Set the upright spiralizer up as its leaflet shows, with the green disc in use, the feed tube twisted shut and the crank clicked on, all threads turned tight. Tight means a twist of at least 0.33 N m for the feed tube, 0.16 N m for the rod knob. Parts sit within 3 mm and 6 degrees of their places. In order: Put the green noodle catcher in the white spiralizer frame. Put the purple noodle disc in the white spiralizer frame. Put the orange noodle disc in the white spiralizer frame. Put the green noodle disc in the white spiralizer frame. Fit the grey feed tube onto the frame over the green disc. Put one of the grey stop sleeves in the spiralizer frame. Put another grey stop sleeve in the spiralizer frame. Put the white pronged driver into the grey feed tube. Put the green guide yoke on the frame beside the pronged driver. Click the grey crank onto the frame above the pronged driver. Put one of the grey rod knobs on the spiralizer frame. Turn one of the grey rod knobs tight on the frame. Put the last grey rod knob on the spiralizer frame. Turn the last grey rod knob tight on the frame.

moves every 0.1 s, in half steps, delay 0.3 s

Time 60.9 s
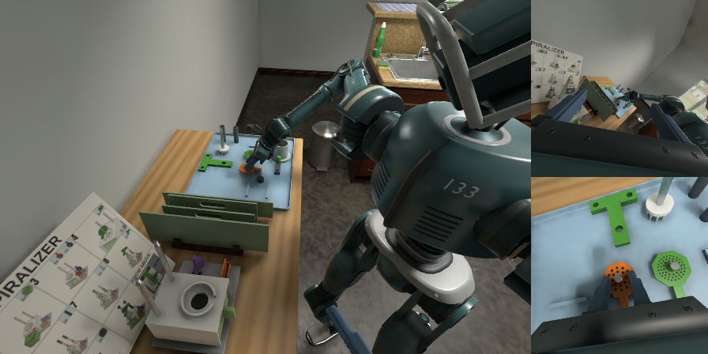C542 R484674461445583508515500599032e574586475 L504573271461511591582459540110e580618235

hold
hold
hold
hold
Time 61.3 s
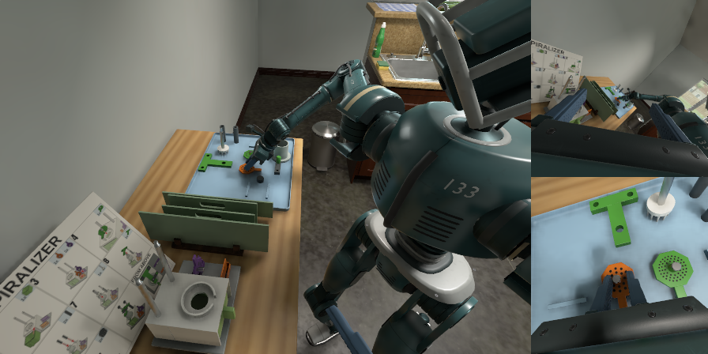C542 R484674461445583508515500599017e574586475 L504573271461510591582459540110e580618235

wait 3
R502480500
R501456498
R498430492496504501500e519462495
R494412485492510502500e523464492
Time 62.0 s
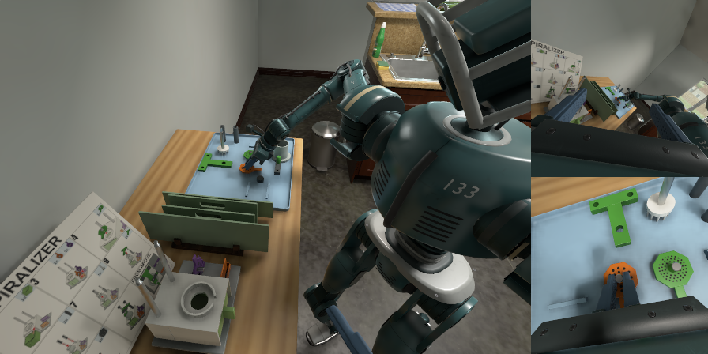C542 R484672461445583508515500599012e574585475 L504573271461511591582459540110e580618235

R486396468485522506500e523476492
R478388452477532508500e516492496
R472388443471538509500e502510501
R467394438467542510500e477524506
